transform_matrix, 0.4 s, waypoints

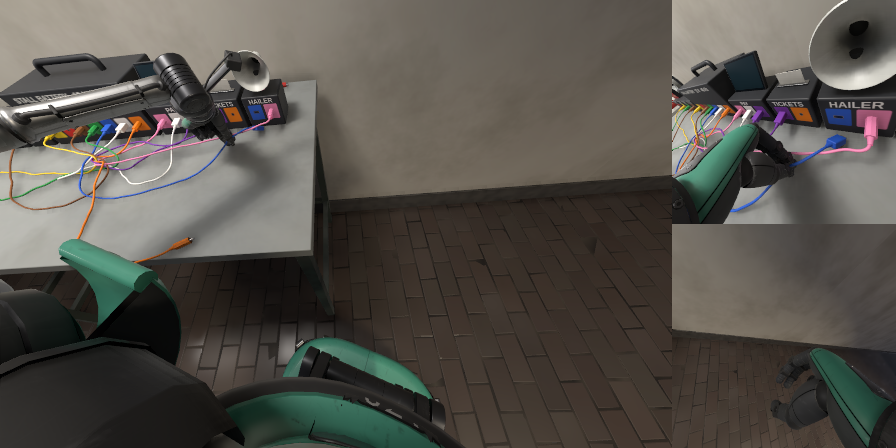R 394 -385 359, 1 1 -100, 96 -27 0, 24, tips 15 27 124, 24 66 125, 6 66 125, -10 40 66, -21 39 59. L 517 488 36, 18 -4 -98, -38 -92 -4, 0, tips 16 -43 125, 25 -49 125, 7 -51 127, -10 -41 57, -21 -40 52. Base. Head 21 46. Camera 164 29 382, 48 25 -84, 35 -93 -8
right matrix: 0.268 0.963 0.006 0.394 0.963 -0.268 0.011 -0.385 0.012 0.003 -1.000 0.359; gripper: 0.024; thumb: 0.015 0.027 0.124; index: 0.024 0.066 0.125; middle: 0.006 0.066 0.125; ring: -0.010 0.040 0.066; little: -0.021 0.039 0.059
left matrix: 0.906 -0.381 0.183 0.517 -0.381 -0.924 -0.038 0.488 0.184 -0.035 -0.982 0.036; gripper: 0.000; thumb: 0.016 -0.043 0.125; index: 0.025 -0.049 0.125; middle: 0.007 -0.051 0.127; ring: -0.010 -0.041 0.057; little: -0.021 -0.040 0.052
base: 0.000 0.000 0.000
head: 0.371 0.801

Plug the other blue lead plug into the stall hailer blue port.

right matrix: 0.268 0.963 0.006 0.394 0.963 -0.268 0.011 -0.385 0.013 0.003 -1.000 0.360; middle: 0.006 0.067 0.125
left matrix: 0.925 -0.349 0.151 0.502 -0.351 -0.936 -0.018 0.462 0.148 -0.037 -0.988 0.102; thumb: 0.017 -0.060 0.119; index: 0.022 -0.041 0.122; middle: 0.006 -0.042 0.122; ring: -0.010 -0.042 0.056; little: -0.022 -0.042 0.051
head: 0.369 0.801
